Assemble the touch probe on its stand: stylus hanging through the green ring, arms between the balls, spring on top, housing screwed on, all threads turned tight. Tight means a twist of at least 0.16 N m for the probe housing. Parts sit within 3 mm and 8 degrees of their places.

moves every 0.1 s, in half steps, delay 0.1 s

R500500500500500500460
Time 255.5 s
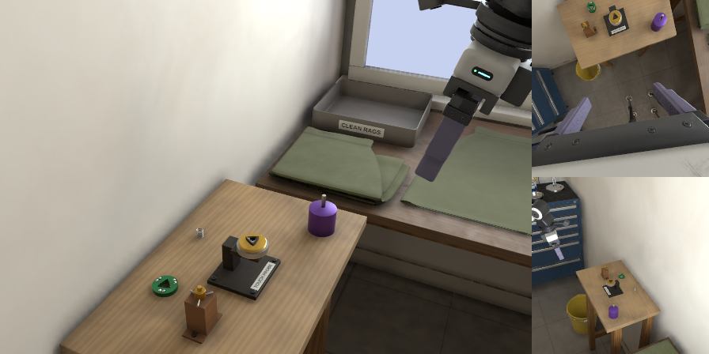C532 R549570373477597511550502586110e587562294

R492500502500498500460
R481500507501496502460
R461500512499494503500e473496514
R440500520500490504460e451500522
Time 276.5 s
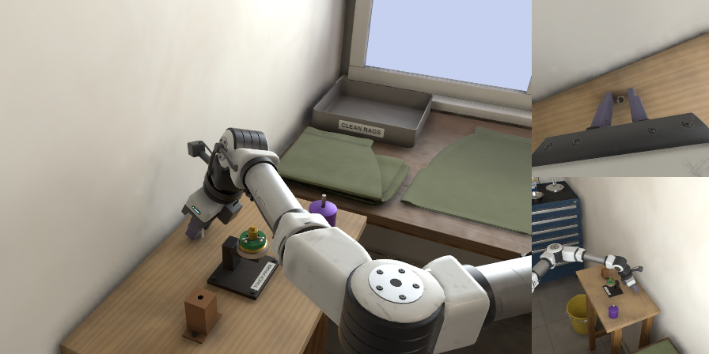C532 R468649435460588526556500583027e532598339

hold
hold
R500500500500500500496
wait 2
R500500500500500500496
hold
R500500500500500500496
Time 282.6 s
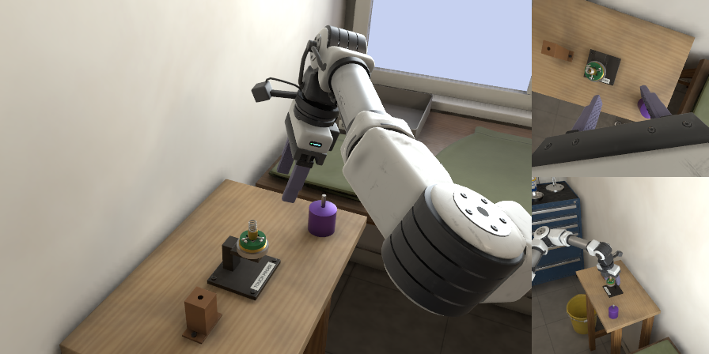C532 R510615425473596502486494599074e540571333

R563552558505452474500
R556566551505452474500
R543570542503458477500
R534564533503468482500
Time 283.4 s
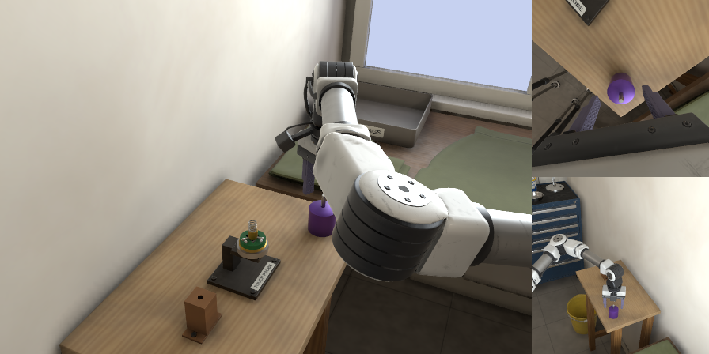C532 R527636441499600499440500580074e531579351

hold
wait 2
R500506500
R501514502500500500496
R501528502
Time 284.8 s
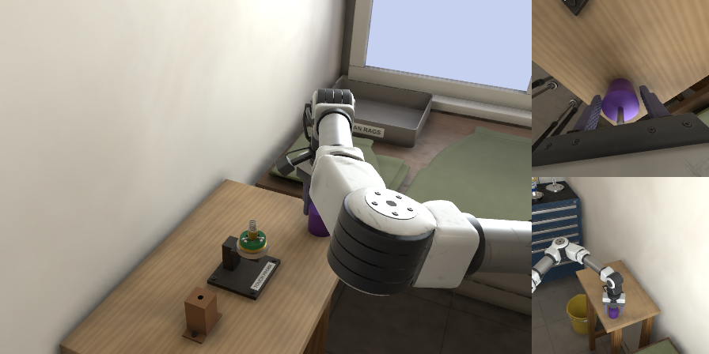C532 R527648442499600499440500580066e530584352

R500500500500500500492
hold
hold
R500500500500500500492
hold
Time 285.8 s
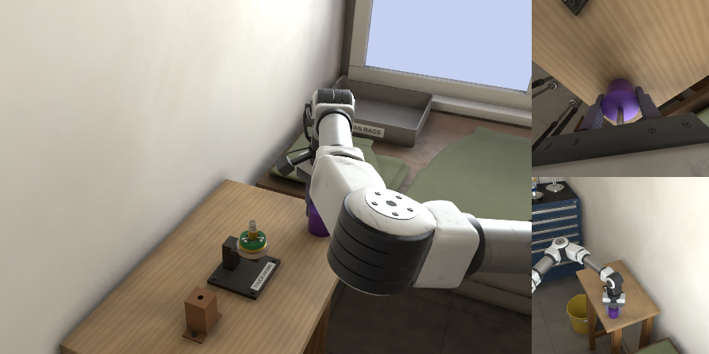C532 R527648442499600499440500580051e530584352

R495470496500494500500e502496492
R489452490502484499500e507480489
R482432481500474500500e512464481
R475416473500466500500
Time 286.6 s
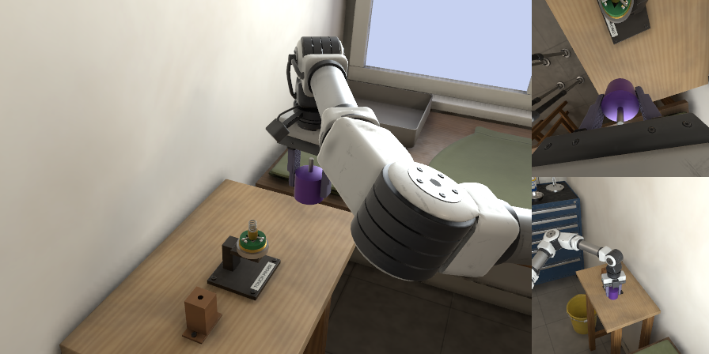C532 R517620431499600500412499547051e536571343

R437468437500452500500
R429486428500452500500
R429500428500456500500e513504464
R439504436498462501500e510508471
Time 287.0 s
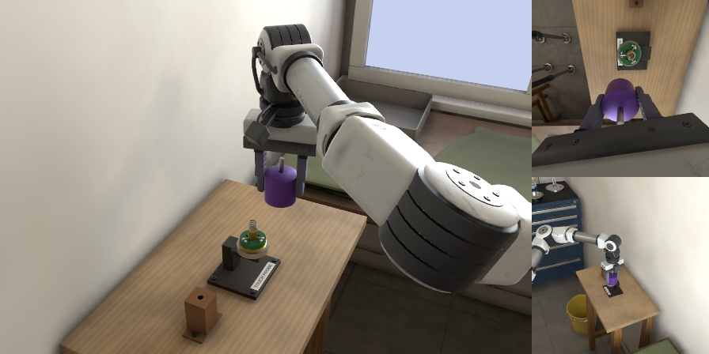C532 R504616418500600500402499517051e540568337

R452506451498470501500
R470506469500480500500
R484504484500490500500
R494502494
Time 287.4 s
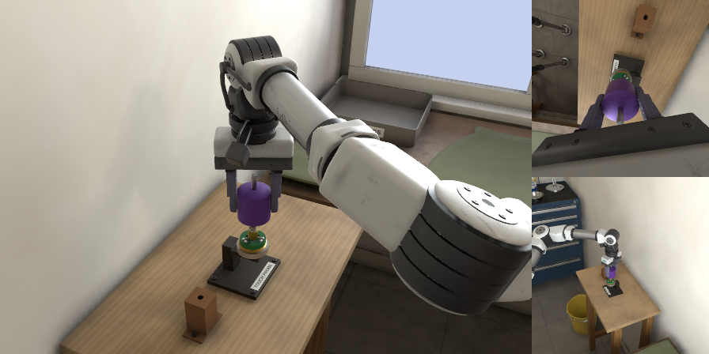C532 R496617409500600500400500498051e541569332

R499500498
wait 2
R501502502
R501506502
R502516499
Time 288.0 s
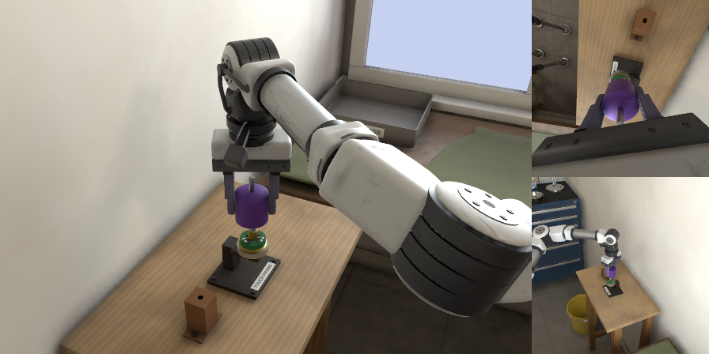C532 R495617408499600500400499498051e541570332

R502528499
R500536500
R500536500
R500532500
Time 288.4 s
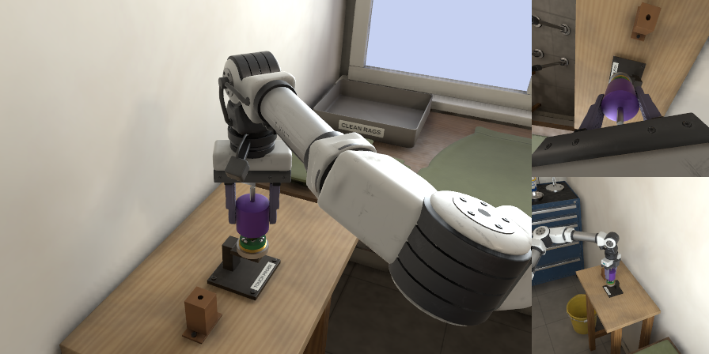C532 R495623408499600500400499498051e541572331

R500526500
R500518500
R500510500
hold
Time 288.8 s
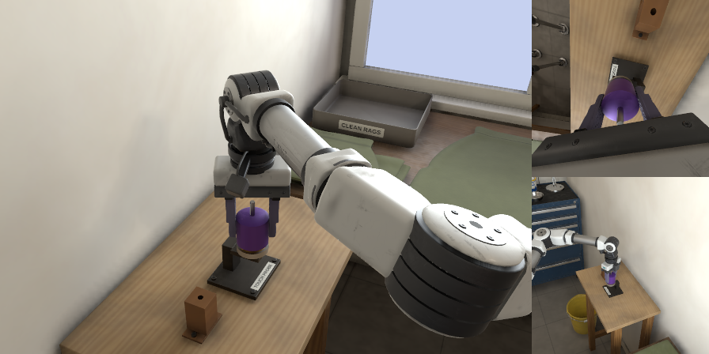C532 R495629408499600500400499498051e540574330

hold
R500500500500546500490
R500500500500594500500
R500500500500614500500
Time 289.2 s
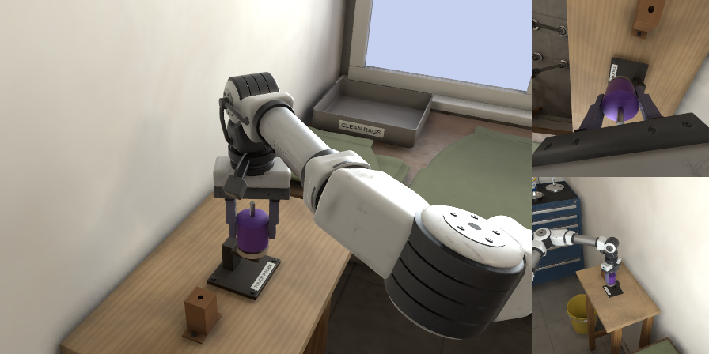C532 R495629408499600500401499510051e540575330

R500500500500616500500
R500500500500616500500
R500500500500616500500
R500500500500616500500
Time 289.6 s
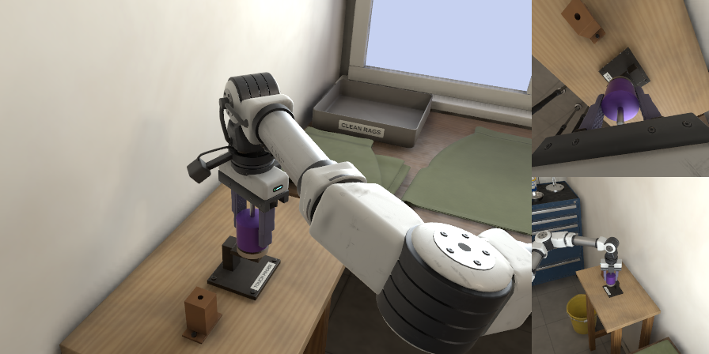C532 R495629408499600500442500582051e539580330

R500500500500616500500e495526499
R500500500500616500500
R500500500500616500500
R500500500500616500500
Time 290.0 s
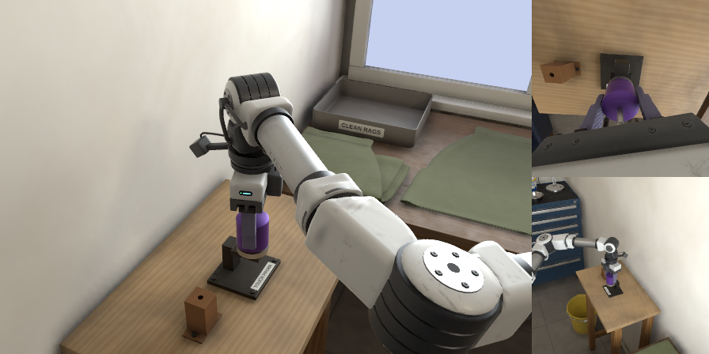C532 R495629408499600500524500597051e538585330

R500500500500616500500
R500500500500616500500e503488498
R500500500500616500500
R500500500500616500500
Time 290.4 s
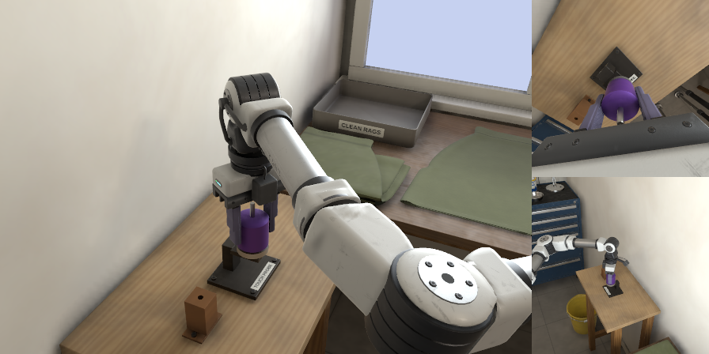C532 R495629408499600500589501545051e538586330

R500500500500616500500
R500500500500616500500
R500500500500616500500e503486498
R500500500500616500500
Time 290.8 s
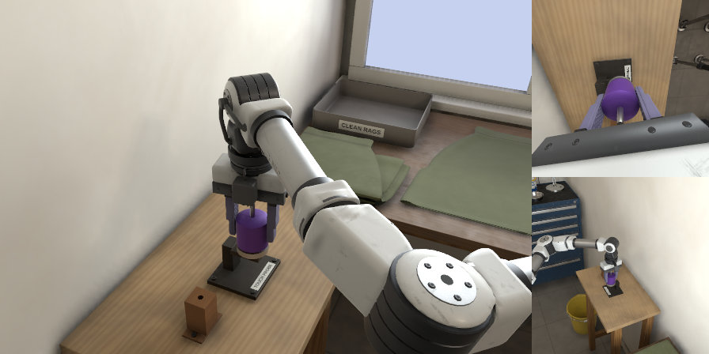C532 R495629408500600500592500462051e537588330

R500500500500616500500
R500500500500616500500
R500500500501616502500e498506501
R500500500501616502500e505482497
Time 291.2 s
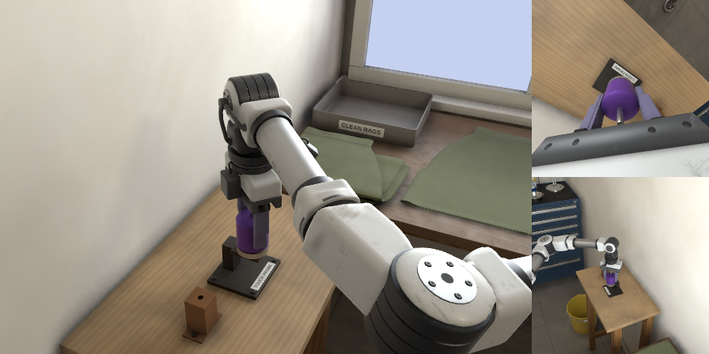C532 R495629408500600500531500405051e537587330

R500500500500616500500
R500500500501616502500
R500500500501608502500
R500500500500568500500
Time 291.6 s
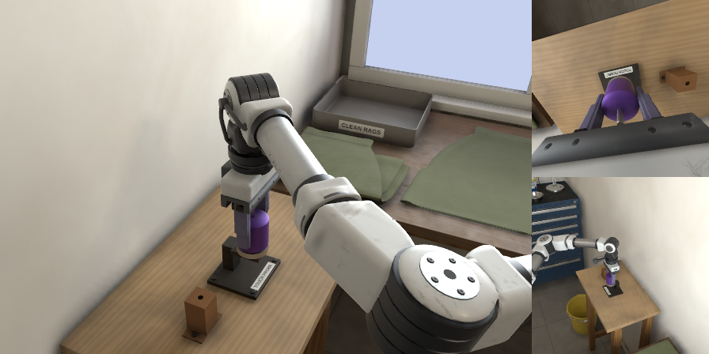C532 R495629408499600500448500414051e537586330

hold
R500500500500504500500
hold
hold
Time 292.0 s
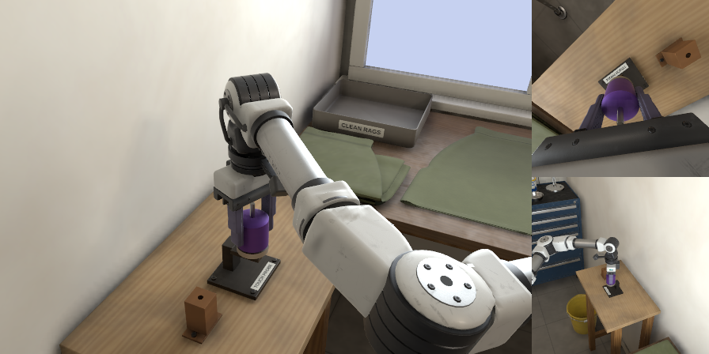C532 R495629408499600500425499434051e537588330

R500500500500500500512
hold
hold
hold
R500500500500492500500
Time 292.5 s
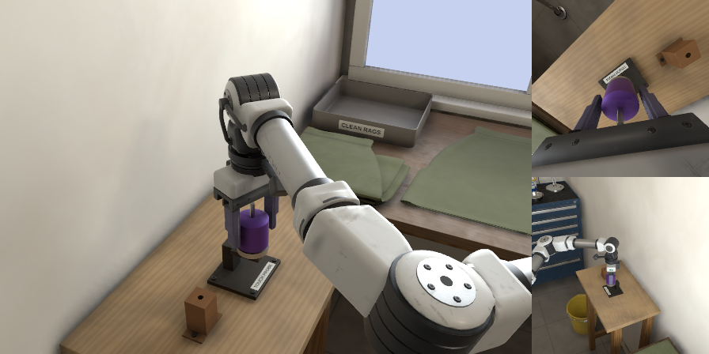C532 R495629408499600500425499434063e537588330

R500500500500454500500
R500500500500412500500
R500500500500392500500
R500500500500390500500
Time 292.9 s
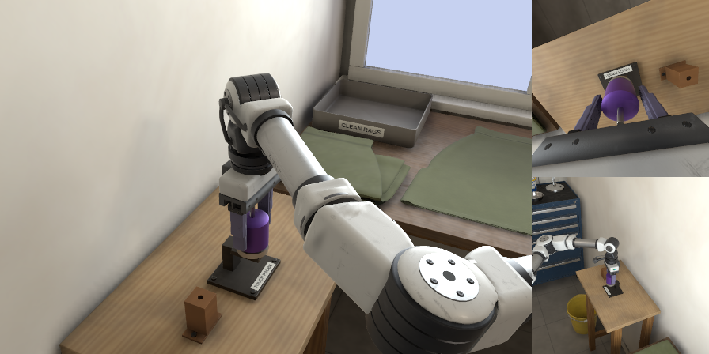C532 R495629409499600500460499408063e537586330

R500500500500388500500
R500500500500388500500
R500500500500388500500
R500500500500388500500
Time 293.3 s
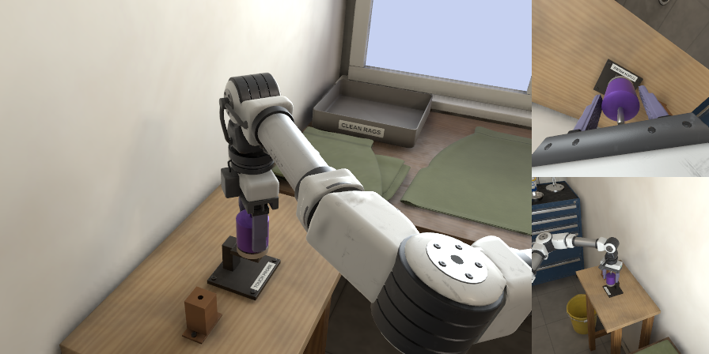C532 R495629409499600499540500408063e538582330

R500498500501388502500
R502500499502388499500
R500500500502388499500
R500500500500388500500
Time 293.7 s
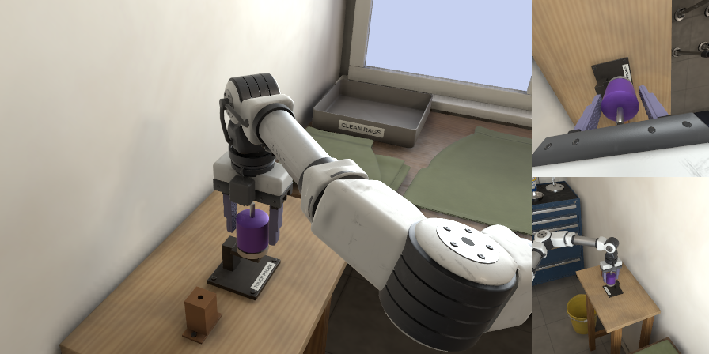C532 R495629408500600500595500468063e539578330

R500500500500388500500
R500500500500388500500
R500500500500388500500
R500500500500388500500e503492501
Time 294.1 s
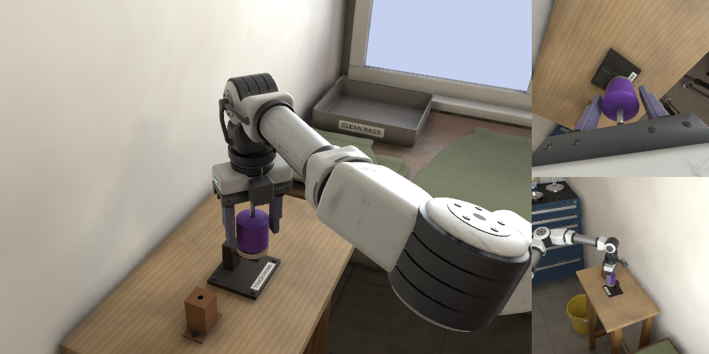C532 R495629408500600500582501558063e541571331

R500498500500388500500e500500500
R500500500500388500500e500498500
R500500500500390500500e497506499
R500500500500390500500
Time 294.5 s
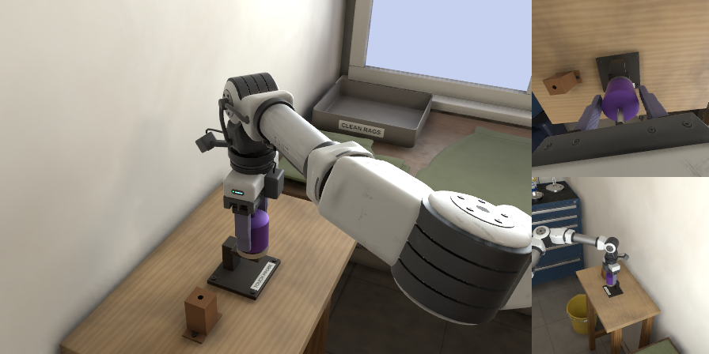C532 R495629408500600500523500597063e541571331

R498500501500388500500e503492501
R500498500500388500500e499504498
R500500500500388500500
R500500500500394500500e504488502
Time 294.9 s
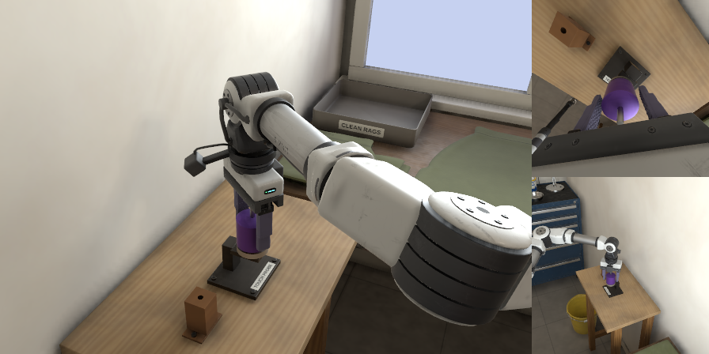C532 R495629408500600500444500583063e541571331

R500498500498428501500e501496502
R500500500500466500460
R500502500500484500460
R500500500500490500460
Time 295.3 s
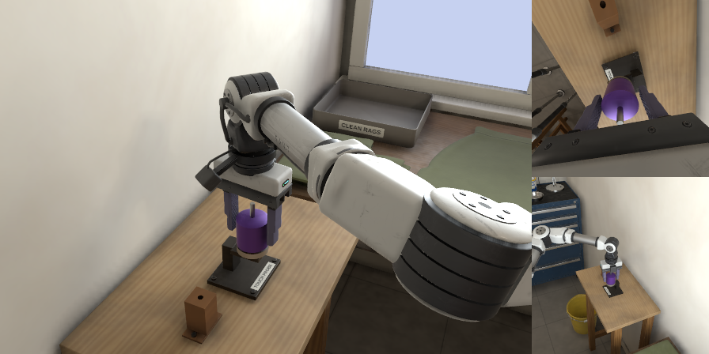C532 R495629408499600500413499549063e542570331

hold
R500500500500506500460
R500500500500546500490
R500500500500590500490e491530496
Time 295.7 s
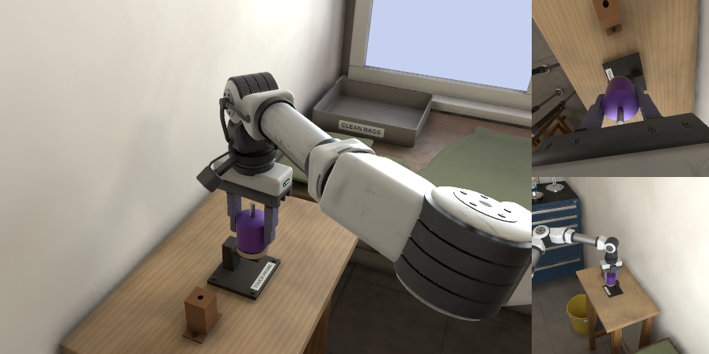C532 R495629408499600500415500552051e542570331

R500500500500610500490
R500500500500614500500
R500500500500614500500
R500500500500614500500
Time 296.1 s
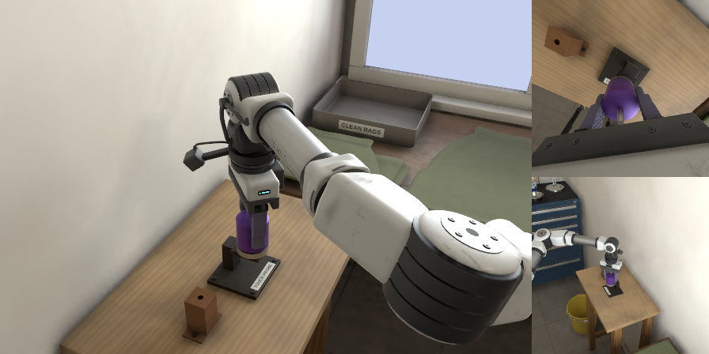C532 R495629408499600500478500598051e540576330

R500500500500614500500
R500500500500614500500
R500500500500614500500
R500500500500614500500
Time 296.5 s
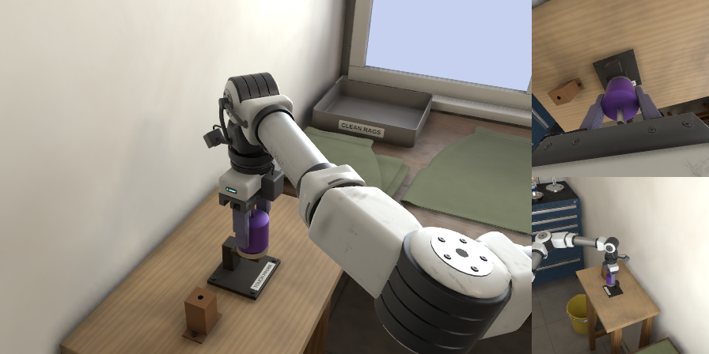C532 R495629408500600500558500581051e539581330

R500500500500614500500
R500500500500614500500
R500500500500614500500
R500500500500614500500
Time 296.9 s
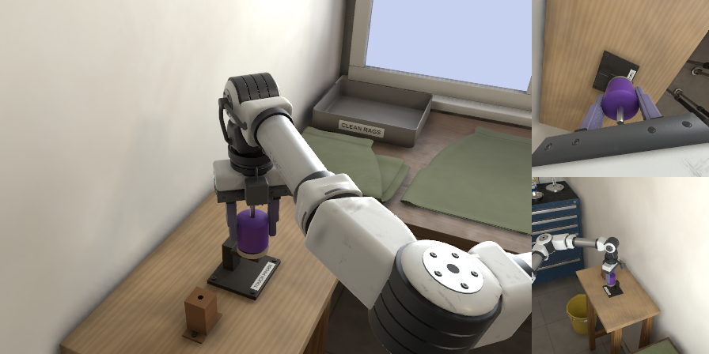C532 R495629408500600500599500510051e538584330

R500500500500614500500
R500500500500614500500e503488498
R500500500500614500500
R500500500500614500500
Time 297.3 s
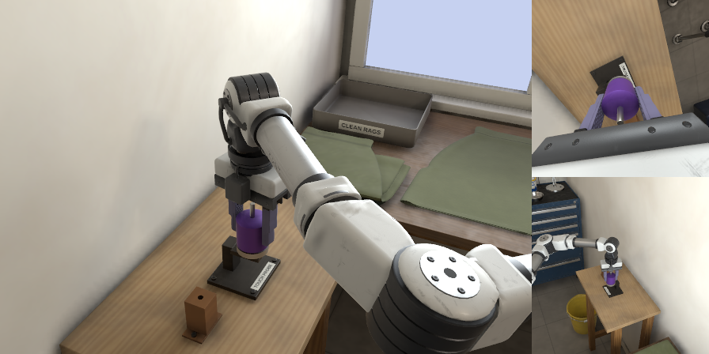C532 R495629408500600500574500432051e537586330

R500500500500614500500
R500500500500614500500
R500500500500614500500e503486498
R500500500500614500500
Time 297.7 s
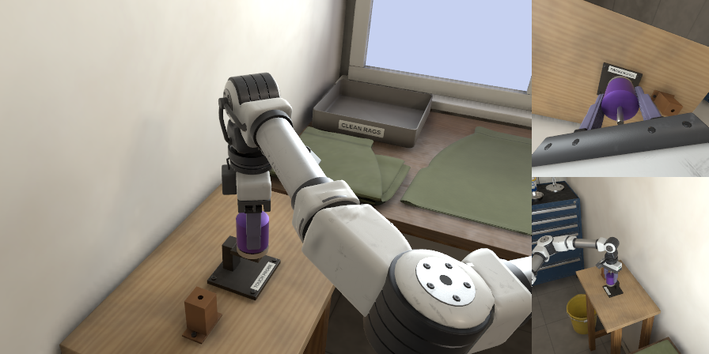C532 R495629408500600500498500400051e537588330

R500500500500614500500e502498496
R500500500500606500500
R500500500500568500500
hold
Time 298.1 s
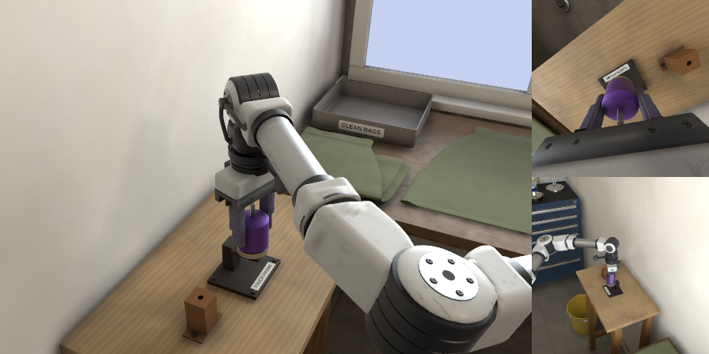C532 R495629408499600500426499433051e537587330

hold
hold
R500500500500500500512
hold
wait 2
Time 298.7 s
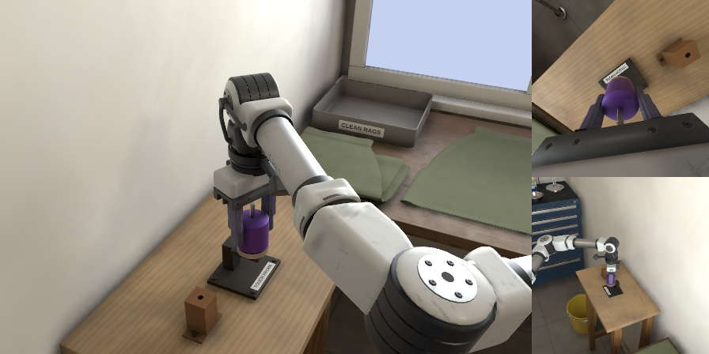C532 R495629408499600500425499434056e537587330

hold
hold
R500500500500476500500
R500500500500432500500
R500500500500400500500
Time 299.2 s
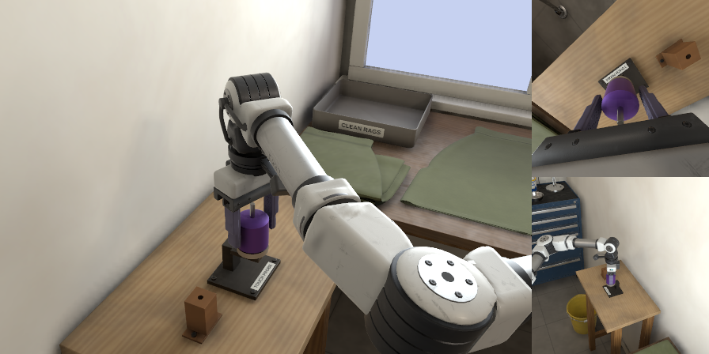C532 R495629408499600500430499429063e537586330

R500500500500388500500
R500500500500388500500
R500500500501388502500
R500500500500388500500
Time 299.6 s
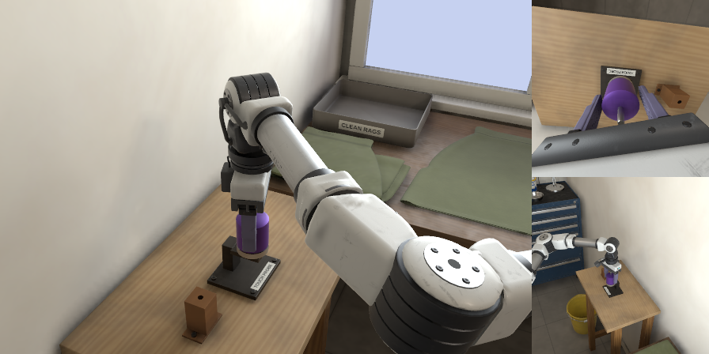C532 R495629409499600499510500401063e538582330

R500500500502388499500
R500500500500388500500
R500500500500388500500
R500500500500388500500
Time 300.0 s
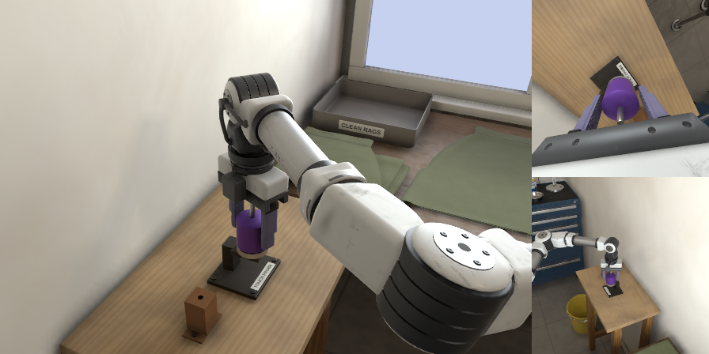C532 R495629408499600499574500433063e539579330

R500500500500388500500
R500500500501388502500
R500500500501388502500
R500500500500388500500
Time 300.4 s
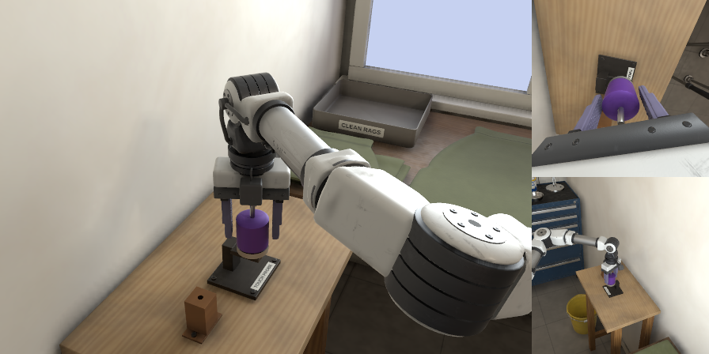C532 R495629409499600499600501509063e541573330

R500500500502388499500e500500500
R501500502500388500500e500508496
R500500500500388500500
R500498500500390500500e500500500
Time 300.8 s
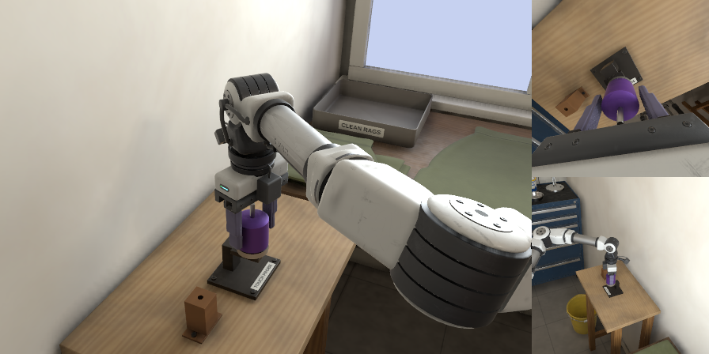C532 R495629408499600500560501580063e541572330

R500500500500388500500e500506496
R500502500500388500500
R500500500500388500500e500500500
R502500499500388500500e499506498
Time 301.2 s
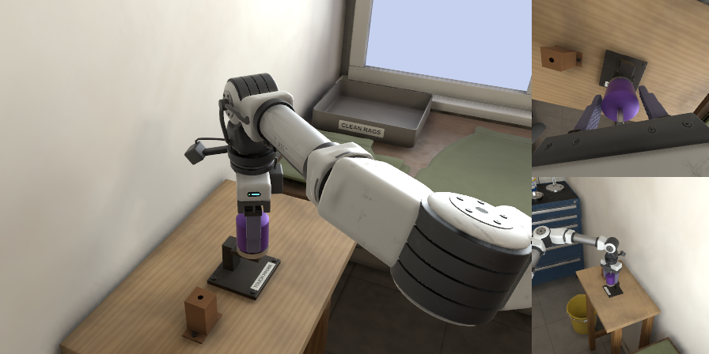C532 R495629408499600500482500598063e541570331

R500502500500388500500e502498499
R500500500500410500500e498502501
R500498500500448500500e496514498
R500500500500478500460
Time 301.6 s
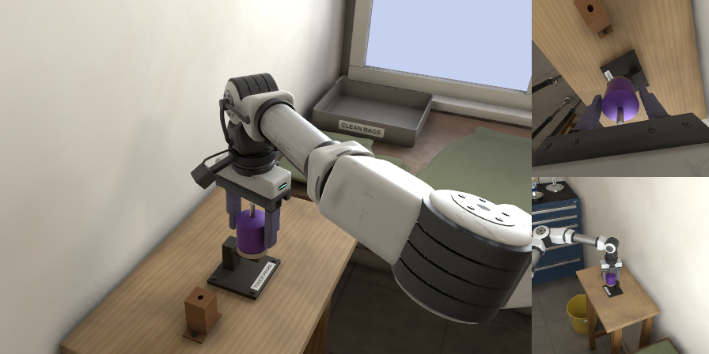C532 R495629408499600500418500558063e541571331

R500500500500488500460
R500500500500492500460
hold
R500500500500526500460
